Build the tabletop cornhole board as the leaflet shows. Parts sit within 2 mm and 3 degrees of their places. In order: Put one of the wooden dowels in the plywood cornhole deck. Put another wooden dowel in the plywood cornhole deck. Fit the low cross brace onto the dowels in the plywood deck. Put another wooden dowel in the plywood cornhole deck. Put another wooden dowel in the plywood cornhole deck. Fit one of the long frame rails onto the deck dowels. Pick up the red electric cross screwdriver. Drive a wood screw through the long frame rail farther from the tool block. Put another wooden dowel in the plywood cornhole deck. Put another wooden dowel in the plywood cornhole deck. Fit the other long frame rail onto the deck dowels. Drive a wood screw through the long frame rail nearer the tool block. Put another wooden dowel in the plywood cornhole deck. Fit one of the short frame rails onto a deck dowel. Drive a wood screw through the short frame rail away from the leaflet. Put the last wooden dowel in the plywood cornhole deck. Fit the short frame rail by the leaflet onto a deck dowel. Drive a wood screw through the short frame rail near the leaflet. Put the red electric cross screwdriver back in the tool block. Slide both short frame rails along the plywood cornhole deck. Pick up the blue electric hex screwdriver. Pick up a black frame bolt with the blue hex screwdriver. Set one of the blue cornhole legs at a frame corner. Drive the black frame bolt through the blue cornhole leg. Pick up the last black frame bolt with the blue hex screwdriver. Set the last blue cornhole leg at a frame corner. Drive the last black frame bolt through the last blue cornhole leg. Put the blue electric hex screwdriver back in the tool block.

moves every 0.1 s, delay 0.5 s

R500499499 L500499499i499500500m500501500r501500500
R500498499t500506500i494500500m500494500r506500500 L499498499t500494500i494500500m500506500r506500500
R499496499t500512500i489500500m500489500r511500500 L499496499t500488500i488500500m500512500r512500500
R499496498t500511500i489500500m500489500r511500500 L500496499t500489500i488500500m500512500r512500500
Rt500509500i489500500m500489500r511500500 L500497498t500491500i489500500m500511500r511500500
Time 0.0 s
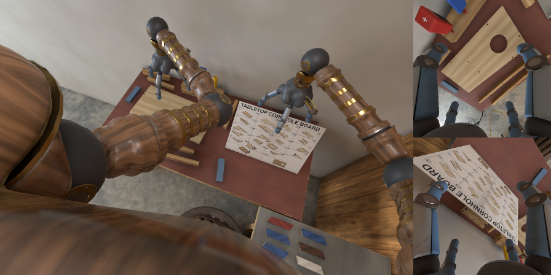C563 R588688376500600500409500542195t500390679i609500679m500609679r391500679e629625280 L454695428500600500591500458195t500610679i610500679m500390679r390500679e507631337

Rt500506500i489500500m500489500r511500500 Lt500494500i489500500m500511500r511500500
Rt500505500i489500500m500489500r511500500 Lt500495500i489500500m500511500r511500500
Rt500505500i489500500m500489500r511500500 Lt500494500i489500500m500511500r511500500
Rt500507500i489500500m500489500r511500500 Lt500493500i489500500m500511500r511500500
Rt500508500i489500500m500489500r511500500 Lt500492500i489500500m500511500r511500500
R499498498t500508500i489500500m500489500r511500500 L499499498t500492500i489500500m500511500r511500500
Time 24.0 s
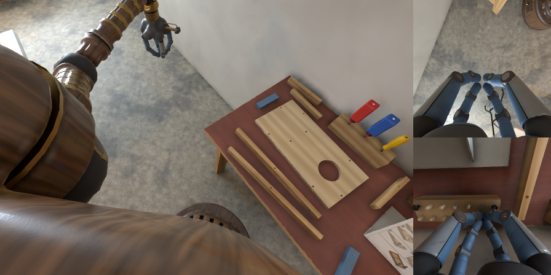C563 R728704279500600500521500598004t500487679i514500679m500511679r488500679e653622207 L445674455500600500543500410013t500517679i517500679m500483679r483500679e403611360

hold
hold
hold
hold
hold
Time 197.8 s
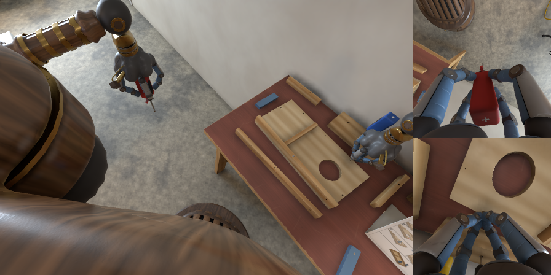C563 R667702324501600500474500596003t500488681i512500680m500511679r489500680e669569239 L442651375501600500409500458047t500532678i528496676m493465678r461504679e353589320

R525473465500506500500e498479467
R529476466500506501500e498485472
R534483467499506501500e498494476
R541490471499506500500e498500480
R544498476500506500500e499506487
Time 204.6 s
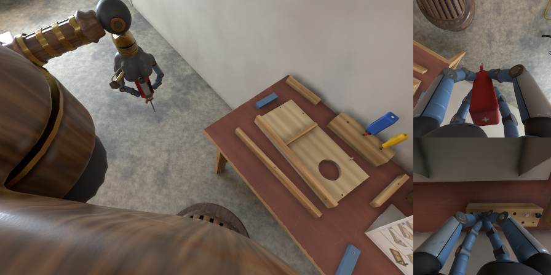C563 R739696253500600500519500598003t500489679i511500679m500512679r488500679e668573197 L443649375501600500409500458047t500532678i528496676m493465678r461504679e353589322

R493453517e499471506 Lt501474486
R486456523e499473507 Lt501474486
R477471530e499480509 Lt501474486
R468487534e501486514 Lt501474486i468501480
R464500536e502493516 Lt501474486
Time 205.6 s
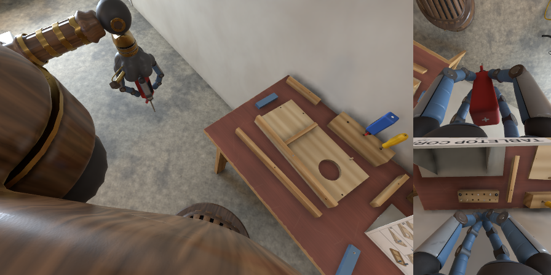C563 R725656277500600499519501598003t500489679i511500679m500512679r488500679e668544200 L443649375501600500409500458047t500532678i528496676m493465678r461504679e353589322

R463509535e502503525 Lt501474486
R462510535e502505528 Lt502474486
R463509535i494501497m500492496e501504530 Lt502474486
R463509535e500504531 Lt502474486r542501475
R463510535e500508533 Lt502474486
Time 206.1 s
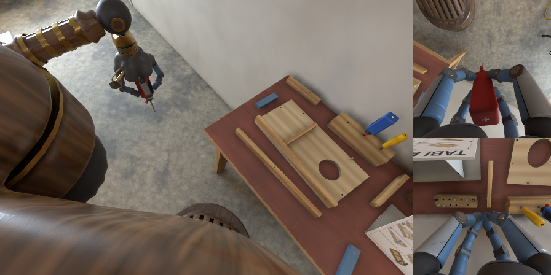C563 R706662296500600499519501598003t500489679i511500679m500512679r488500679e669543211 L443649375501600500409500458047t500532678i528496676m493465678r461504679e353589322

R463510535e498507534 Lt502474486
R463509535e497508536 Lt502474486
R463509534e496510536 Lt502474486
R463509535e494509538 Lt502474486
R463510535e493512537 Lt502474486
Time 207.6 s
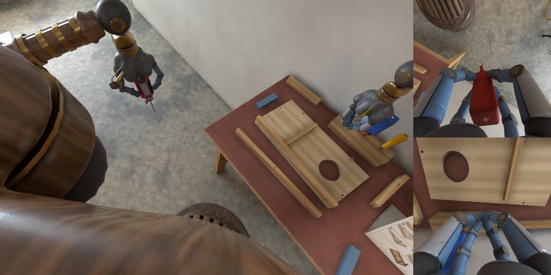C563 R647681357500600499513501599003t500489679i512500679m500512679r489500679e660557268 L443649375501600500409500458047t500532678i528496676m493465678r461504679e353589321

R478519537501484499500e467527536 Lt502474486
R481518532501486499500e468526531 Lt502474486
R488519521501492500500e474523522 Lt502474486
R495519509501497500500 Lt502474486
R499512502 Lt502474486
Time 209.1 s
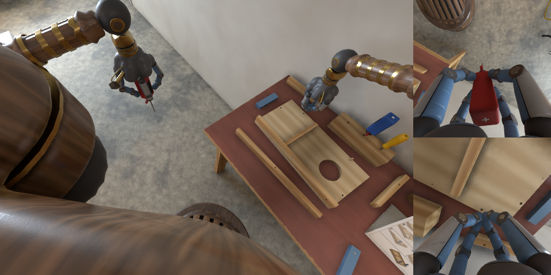C563 R627702391500600500472500596003t500489679i512500679m500512679r489500679e636582299 L443650375501600500409501458047t500532678i528496676m493465678r461504679e353589321

Lt502474486
R501499498 Lt502474486
R502499498 Lt502474486
Lt502474486
Lt502474486
Lt502474486
Lt502474486
R500503498 Lt502474486
R500508498 Lt502474486
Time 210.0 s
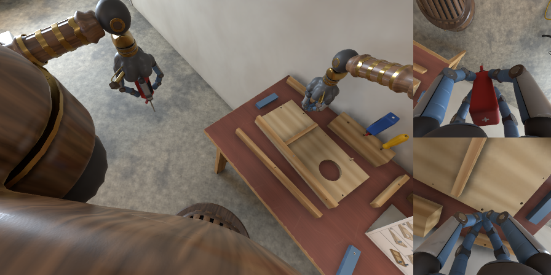C563 R627702391500600500472500596003t500489679i512500679m501512679r489500679e636582299 L443649375501600500409501458047t500532678i528496676m493465678r461504679e353589321

R499511498 Lt502474486
R499510498501500499500m500492496r506500497 Lt502474486
R500506498 Lt502474486
Lt502474486
Lt502474486
Lt502474486
Lt502474486
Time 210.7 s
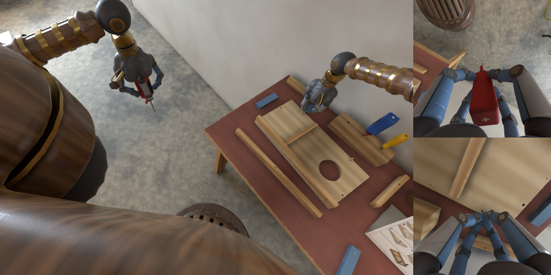C563 R627706391500600500472500596003t500489679i512500679m501512679r489500679e635585299 L443649375501600500409501458047t500532678i528496676m493465678r461504679e353589321

R501500499 Lt502474486
Lt502474486
R500501499 Lt502474486
R500503498 Lt502474486
R500504498 Lt502474486
R501502499 Lt502474486
R501501499 Lt502474486
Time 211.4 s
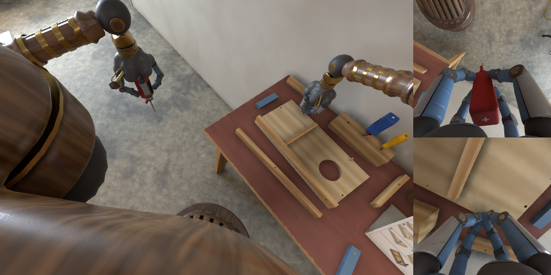C563 R627707391501600500472500596003t500489679i511500679m500512679r489500679e634586299 L443649375501600500409501458047t500532678i528496676m493465678r461504679e353589321

Lt502474486
Lt502474486m502536481
Lt502474486
Lt502474486
R501501499t501512493i484501491m500484490r515500491 Lt502474486
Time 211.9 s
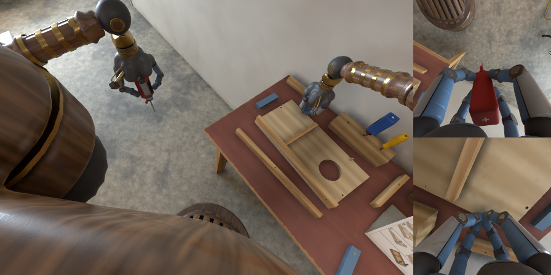C563 R627709391500600500472500596003t500489679i512499679m500512679r489500679e634587300 L443649375501600500409501458047t500532678i528496676m493465678r461504679e354589321

R501502499t501520487i472501481m500472480r528500481 Lt502474486
R501504499t501528480i462501470m499462469r537500470 Lt502474486
R501506499i462501470r537500470 Lt502474486
R501506500t501527481 Lt502474486
R501505500t501527481r536500471 Lt502474486
R501505499t501527481m499463471 Lt502474486m503536481
Lt502474486
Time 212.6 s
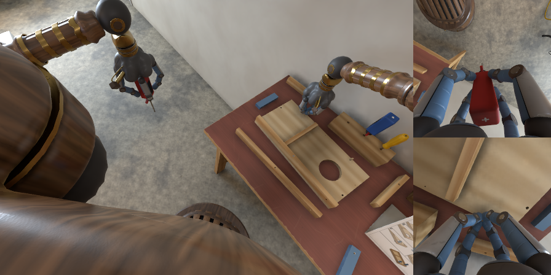C563 R627709391500600500472500596001t500490679i511499679m501511678r490500678e634587300 L443649375501600500409501458047t500532678i528495676m493465678r461504679e354589321

Lt502474486
R501503499t500514491i479501487m500480487r520500487 Lt502474486
R501501499t500501500i499500500m500499500r501500500 Lt502474486
R501500499t500499500i501500500m500501500r499500500 Lt502474486
R501499499t500499500i501500500m500502500r499500500 Lt502474486
R501495499t500499499i501500499m500502499r498500499 Lt502474486
R500490499t500498499i502500499m500502499r498500499e499494503 Lt502474486
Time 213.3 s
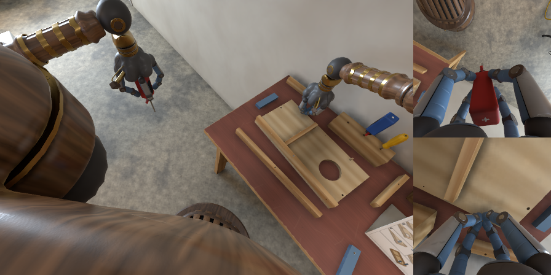C563 R627710391500600500472500596001t500490679i511499679m501510678r490499678e634588300 L443650375501600500409501458047t500532678i528495676m493465678r461504679e354589321

R500489498t500498499m500502500e499492504 Lt502474486
Ri502501499r498500500e498499503 Lt502474486
Ri501501500r498501501 Lt502474486
Rt500499500m499501501r498501501 Lt502474486
Lt502474486
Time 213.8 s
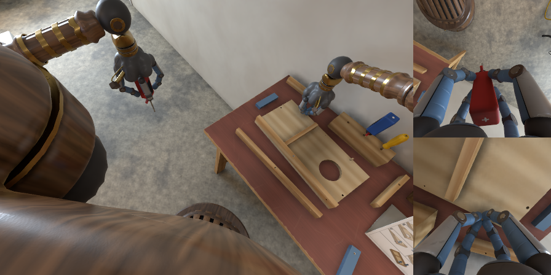C563 R627708391501600500472500596007t500487679i514499679m501513678r488499678e634586299 L443649375501600500409500458047t500532678i528495676m493465678r461504679e353589321

Rt500505500i496501500m499497500r504500500 Lt502474486
R500500499t500505500m500496500 Lt502474486
Rt500505500i495500500m500495500r505500500 Lt502474486
R500502499t500505500i495500500m500495500r505500500 Lt502474486
R501503499t500506500i494500500m500494500r506500500 Lt502474486
R501503498t500503499i496500499m500497499r503500499 Lt502474486
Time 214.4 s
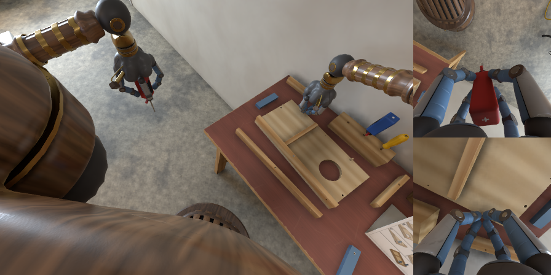C563 R627707391501600500472500596011t500484679i516500679m500515679r485500679e635585299 L443649375501600500409501458047t500532678i528495676m493465678r461504679e353589321

R500504498t500507495i490500494m500490494r510500493 Lt502474486
R500507499t500508494i489500492m500489492r512500492 Lt502474486
R501510499t500510495i487500493m500487493r513500493 Lt502474486
R501514499t500511495i486500493m500487494 Lt502474486
R501514499t500512494i485499492m500486493r513500493 Lt502474486r543501475
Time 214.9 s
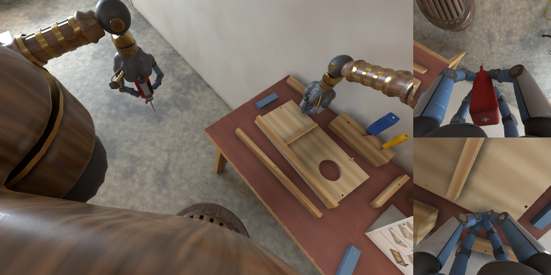C563 R627708391501600500472500596003t500489681i512500681m500512681r488500681e634586300 L443649375501600500409501458047t500532678i528495676m493465678r461504679e353589321

Rt500513493i483500491m500484491r516500491 Lt502474486
R501514498t500514493i482500490m500483490r517500491 Lt502474486
Lt502474486
Rt500515492i481500489m500482489r518500490 Lt502474486
Rt500515491i479500488m500481488r519500488 Lt502474486
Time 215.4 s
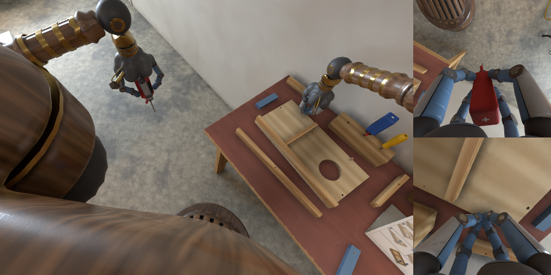C563 R628710392501600500472500596000t500490680i511500680m500509679r491500679e634589301 L443649375501600500409501458047t500532678i528495676m493465678r461504679e354589322

Rt500516490i478500487m500480487r520500487 Lt502474486
R500513498t500515491i479500488m500481488r519500488 Lt502474486
R500503498t500507496i490500495m500491495r508500495 Lt502474486
R500489498t500500501i501500500m500501500r499500500e504489499 Lt502474486
R493478489500502500500t500499500r499500500e512478495 Lt502474486
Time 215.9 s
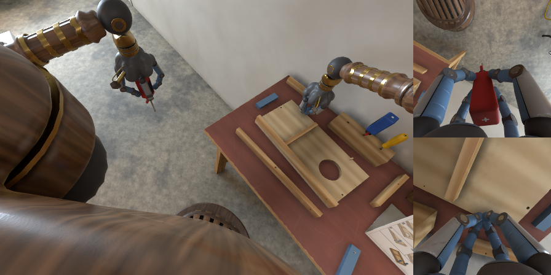C563 R628710392500600500472500596000t500490680i511500680m500509679r492500679e634589301 L443650376501600500409501458047t500532678i528495676m493465678r461504679e355589323

R484472475500504500500t500497500i503500500m500503500r497500500e520471488 Lt502474486
R477479463500505500500t500493498i506500499m500506499r493500499e521474484 Lt502474486
R474490457500506500500t500486501i511500499m499511499r489500499e518480484 Lt502474486
R472497457500507501500t500485500i515500500m499515500r484500500e515485485 Lt502474486
R472499457499507501500t500485499i518500500m500518500r482500500e512488487 Lt502474486
R472498458499507501500t500489498i514500500m500515500r485500500e509488490 Lt502474486
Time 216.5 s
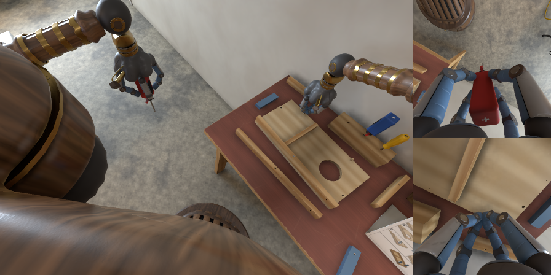C563 R622701384501600500476500597005t500487680i513500680m501512680r489500679e639579296 L443649374501600500409500458047t500532678i528495676m493465678r461504679e353589320

R472498457499507501500e507489492 Lt502474486
R472498456499507501500r495500501e507493491 Lt502474486
R472497456499507500500i501500500e505494494 Lt502474486
R472498457499507500500e504496494 Lt502474486e502501504
R472498457499506501500e504498495 Lt502474486
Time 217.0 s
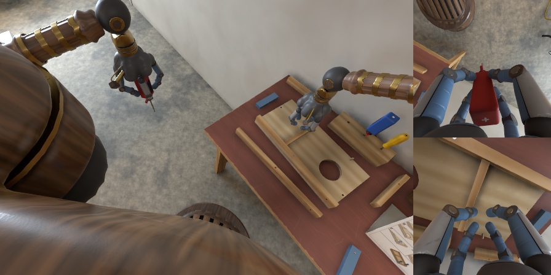C563 R608699364501600501488499599042t500468679i531500679m500530678r470500678e648568288 L443649375501600500409501458047t500532678i528495676m493465678r461504679e353589321

R473497458500506501500 Lt502474486
R472499456499507501500 Lt502474486
R472498457499507500500e501507498 Lt502474486
R473499459500507500500e501510498 Lt502474486
R479504469500505501500e500512499 Lt502474486
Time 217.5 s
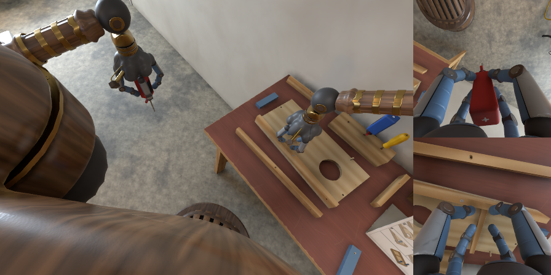C563 R592698340501600501501499600050t500465679i535500679m500535678r465500679e651563284 L443649375501600500409501458047t500532678i528495676m493465678r461504679e354589321

R488511481499503501500e498516501 Lt502474486
R496510491e497512502 Lt502474486
Lt502474486
R500500499 Lt502474486
Lt502474486
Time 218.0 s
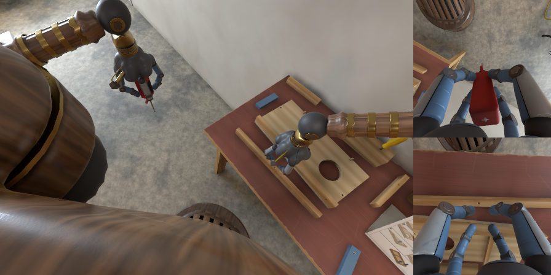C563 R577698319500600501514499599050t500465679i535500679m500535678r465500679e653568281 L443650375501600500409501458047t500532678i528495676m493465678r461504679e354589321

Lt502474486
Lt502474486
Lt502474486
Lt502474486r543501474
Lt502474486
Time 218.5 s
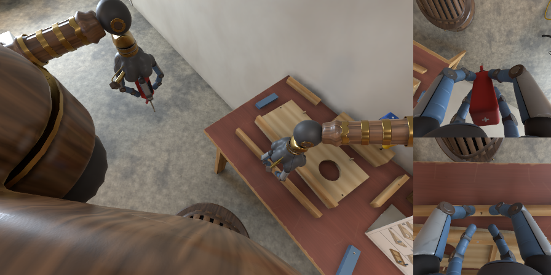C563 R575701317500600500515500599050t500465679i535500679m500535678r465500679e653571281 L443650375501600500409501458047t500532678i528495676m493465678r461504679e354589321

Lt502474486
R501502498 Lt502474486
R502510498 Lt502474486
R503517498 Lt502474486
R502518498 Lt502474486
R501515498 Lt502474486
R501513498e496510503 Lt502474486
R500511498e496507504 Lt502474486
R500506499501499500500 Lt502474486
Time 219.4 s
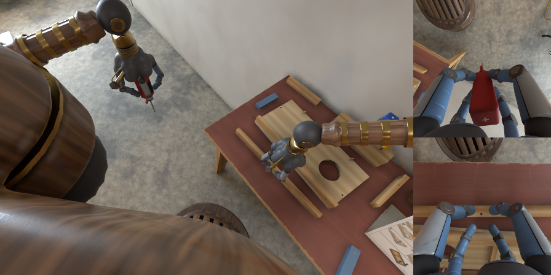C563 R576704317500600500515500599050t500465679i535500679m500535678r465500679e653575281 L443650375501600500409501458047t500532678i528495676m493465678r461504679e354589321

Lt502474486
Lt502474486
Lt502474486
Rt500504500i496500500m500497500r505500500 Lt502475486
Rt500505500i495500500m500496500r506500500 Lt502475486
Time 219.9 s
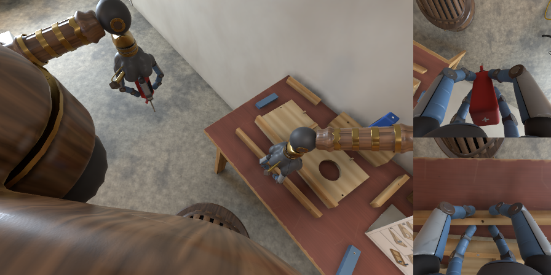C563 R576712317500600500514500599050t500465679i535500679m500535678r465500679e652579281 L443649375501600500409501458047t500532678i528495676m493465678r461504679e354589321

Ri495500500 Lt502474486
Rt500505500i495500500m500496500r506500499 Lt502474486
Rt500505500i495500500m500496500r506500500 Lt502474486
Rt500505500i495500500m500496500r505500500 Lt502475486
Rt500499500i495500500m500496500r505500500 Lt502475486
Rt500499500i494500500m500496500r501500500 Lt502474486
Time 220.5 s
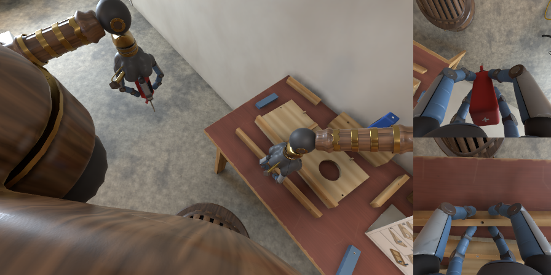C563 R576712317500600500514500599043t500470679i531500679m500532679r470500679e652579281 L443650375501600500409501458048t500532678i528495676m493465678r461504679e354589321

Ri499500499m500496500 Lt502474486
Rm500495500 Lt502475486
Rt500503499i494501497m500496498r507499497 Lt502475486
Rt500507497i488501495m500491495r512499494 Lt502475486
Rt500510495i482501492m501487492r516500492 Lt502474486
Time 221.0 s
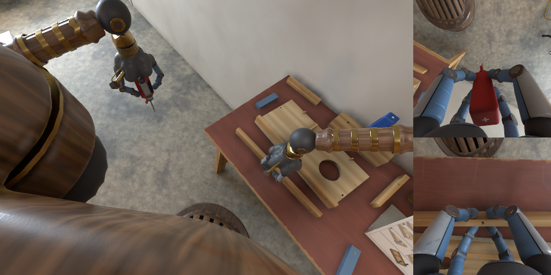C563 R576712317500600500514500599034t500473679i525500680m500527679r475501680e652579281 L443650375501600500409501458048t500532678i528495676m493465678r461504679e354589321

Lt502474486
Ri486503493r513497494 Lt502475486
Ri488505494m504490495r512495494 Lt502475486
Lt502475486
Ri488506494r511494494 Lt502474486
Lt502474486
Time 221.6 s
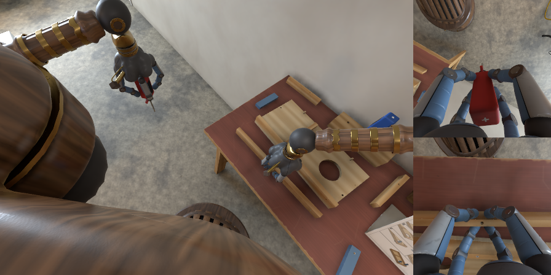C563 R576712317500600500514500599026t500476677i520497678m497522677r480503677e652579281 L443650375501600500409501458047t500532678i528495676m493465678r461504679e354589321

R500496499i488507494m505491496r512493494 Lt502475486
R500488499 Lt502475486
R501477498 Lt502475486
R501463498i488508493m506490495r511492494e504471499 Lt502474486
R506459502e504465498 Lt502474486
R520469511500501500500e506468493 Lt502475486
R534482520500502500500 Lt502475486
R543493525499502500500i488509493m507491495r512491494 Lt502475486
R545498526500502500500 Lt502474486
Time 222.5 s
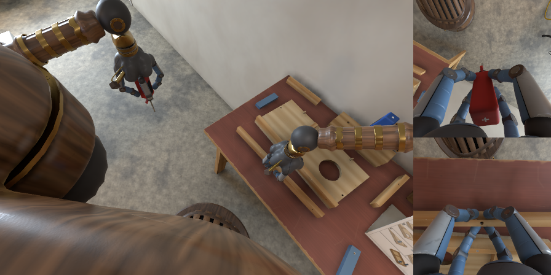C563 R576705317500600500514500599026t500476677i520497678m497522677r480503677e653572280 L443650375501600500409501458048t500532678i528495676m493465678r461504679e353589321

R545499526e505492491 Lt502474486
R544499526500502500500i487510493m508491495r512490494e504495493 Lt502475486
R545499526e502499496 Lt502475486
R544500525501502500500e502502496 Lt502475486
R544499526501502499500e502506497 Lt502474486
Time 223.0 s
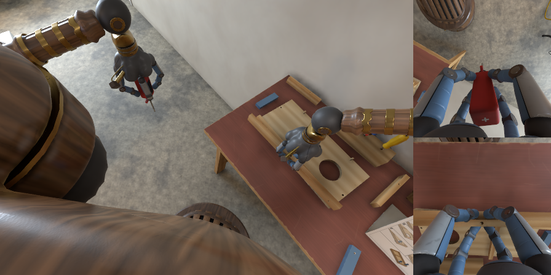C563 R592693327500600500516500599026t500476677i520498677m497522677r480503678e658560274 L443649375501600500409501458048t500532678i528495676m493465678r461504679e354589321

R545499526501502499500e501509499 Lt502474486
R545499526e499510503 Lt502475486
R545499525501502500500t499507497m509491496e499512504 Lt502475486
R543500525e497514506 Lt502475486
R538503522501502499500e496516507 Lt502474486
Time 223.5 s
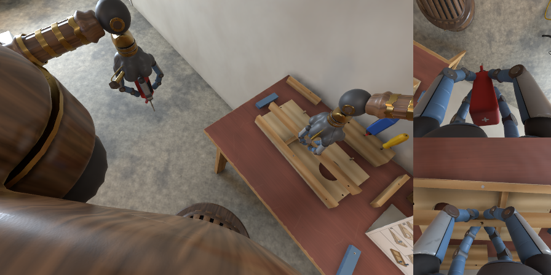C563 R617693341500600500520500598026t500476677i520498677m497522677r480502678e659559270 L443649375501600500409501458048t500532678i528495676m493465678r461504679e353589321

R525509514e495517509 Lt502474486
R512514505e495517509 Lt502475486
R503509500e497510505 Lt502475486
R500501499e498504504 Lt502475486
Re498502504 Lt502474486
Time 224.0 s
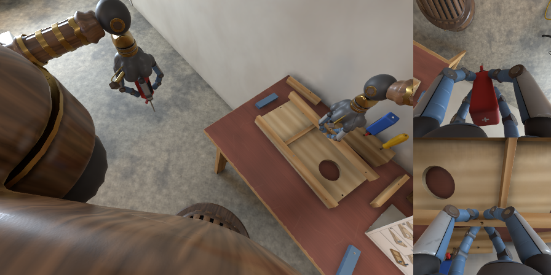C563 R641694356499600500523500597026t500476677i520498678m498522677r480503678e658565271 L443649375501600500409501458048t500532678i528495676m493465678r461504679e353589321

Lt502474486
Lt502475486
Lt502475486
Lt502475486
Lt502474486
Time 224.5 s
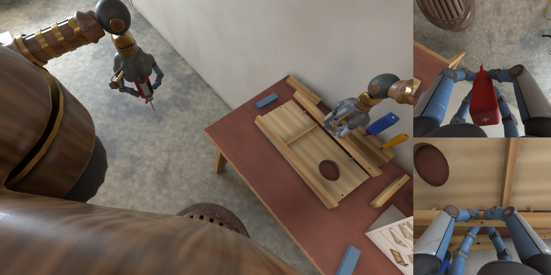C563 R646699359500600500524500597026t500476677i520498678m498522677r480503678e658569273 L443649375501600500409501458048t500532678i528495676m493465678r461504679e353589321

R500500498500499500500 Lt502474486
R500504498500498499500 Lt502475486i468502480
R499505498501498499500 Lt502475486
R499503499 Lt502475486
R500501499 Lt502475486
R500503499 Lt502475486
R501506499 Lt502475486
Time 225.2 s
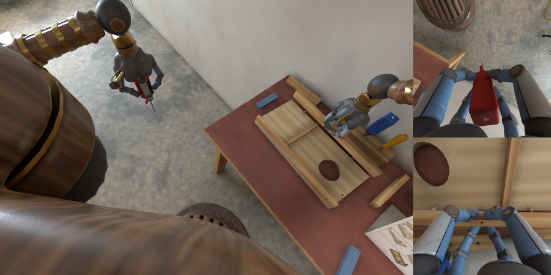C563 R646700359501600500522499598026t500476677i520498678m498522677r480503678e657570273 L443650375501600500409501458048t500532678i528496676m493465678r461504679e353589321

R500507498 Lt502475486
R499507498 Lt502475486
R499507498 Lt502475486
R500507498e497506504 Lt502475486
R500509498e496507506 Lt502475486
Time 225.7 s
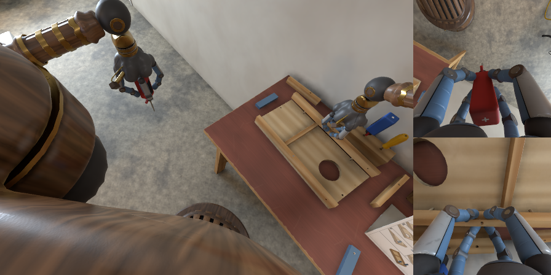C563 R646703359501600501521499598026t500476677i520498678m498522677r480503678e657572273 L443650375501600500409501458048t500532678i528496676m493465678r461504679e353589321

R500510498 Lt502475486
Lt502475486
Ri488502494m502490495r512497494 Lt502475486i468501480
R500508498 Lt502475486
Lt502475486
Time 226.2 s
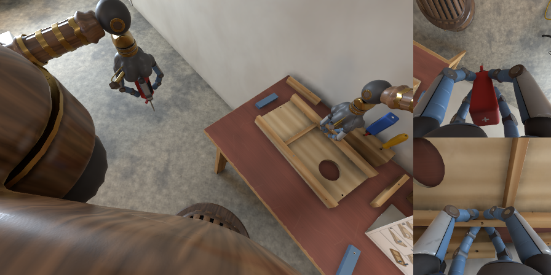C563 R646705360502600501521498598025t500477677i520498677m498522677r480503678e657574275 L443650375501600500409501458048t500532678i528496676m493465678r461504679e354590321

Lt502475486
Ri491506496m506492496r511494494 Lt502475486
Lt502475486
Lt502475486
Rt500504498i494504498m504495498r507496497 Lt502475486
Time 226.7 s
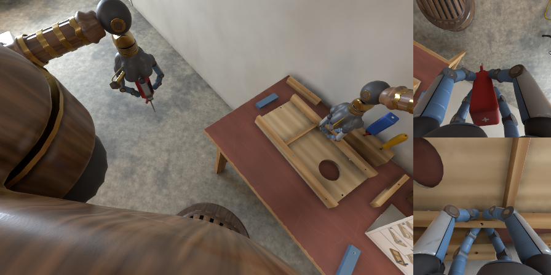C563 R646707359501600501522499598023t500477677i518495676m495520676r481505677e657575274 L443650375501600500409501458048t500532678i528496676m493465678r461504679e354589321

R501502498t500501499i499501499m501499499r502499499 Lt502475486
R501500498t500499500i501500500m500501500r499500500 Lt502475486
R501500498500499500500t500498500i502500500m500501500r499500500 Lt502475486
R501497498t500498500i502501500m501502500r498499500 Lt502475486
R501487498t500498500i502501500m501502500r498499500 Lt502475486
R501479498i502501500m501502500r498499500 Lt502475486
R500478498t500499500e501486501 Lt502475486
R500483499 Lt502475486
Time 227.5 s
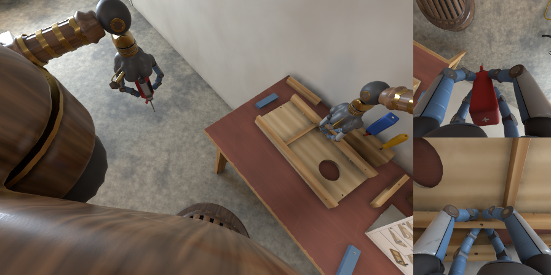C563 R646707359501600501521499598026t500476677i519494676m494521676r479506677e657575274 L443650375501600500409501458048t500532678i528496676m493465678r461504679e353589321

R500491500i505502501m502503501r496498501 Lt502475486
R500498499t500499501i506503502m503504502r495497501 Lt502475486
Ri506503502m504504502r495497501 Lt502475486
Rt500499501i504502501m503503502r497497501 Lt502475486
R497499503t500502501i498502501m502499501r503498501 Lt502475486
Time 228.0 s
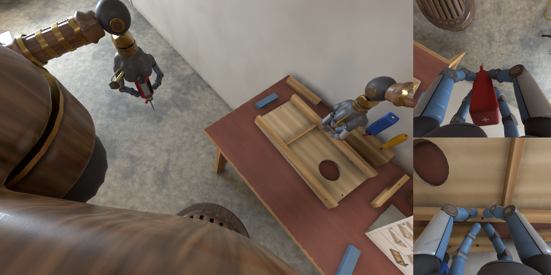C563 R646698359502600501521498598031t500473677i521495676m495524676r477505677e658568273 L443649375501600500409501458048t500532678i528496676m493465678r461504679e353589321

R490499514t500504501i496501501m501496501 Lt502475486
R482500527500501500500t500505500r505500500 Lt502475486
R477500537499501500500t500505500i494500500m500495500r506500500e476513535 Lt502475486
R473500542499501501500t500506500i494500500m500494500r506500500e470513541 Lt502475486
R472499544t500505500i494500500m500494500r506500500 Lt502475486
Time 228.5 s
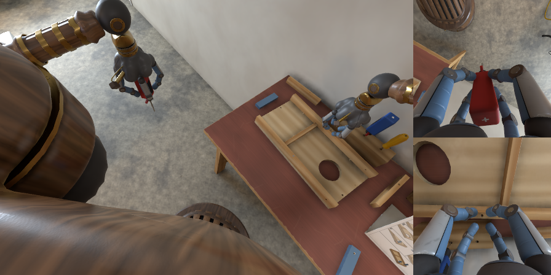C563 R646697359501600501521499598037t500472678i528499678m499528678r472501679e657568273 L443650375501600500409500458048t500532678i528496676m493465678r461504679e353589321

R474499540t500505500i494500500m500494500r506500500 Lt502475486
R480501530t500506499i493500499m500494499r506500499 Lt502475486
R487504519501501500500t500505500i493500499m500494499r506500499 Lt502475486
R495507508t500505500i494500499m500494499r506500499 Lt502475486
R499510501t500504500i494500500m500495500r505500500 Lt502475487
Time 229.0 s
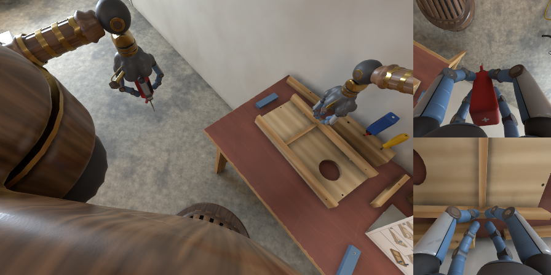C563 R634697378500600499522501597022t500480679i521500680m500521679r479500680e645574291 L443649375501600500409500458048t500532678i528496676m493465678r461504679e353589321

R501512498t500505500i495500500m500495500r505500500e493509505 Lt502475487
R501516497t500506500i494501500m500494500r506500500 Lt502475486
R501519497t500506499m500493499r506500499 Lt502475486
R501522498t500505497i492500496m500492496r507500496 Lt502475486
Rt500510495i486500493m500487493r513500493 Lt502475486
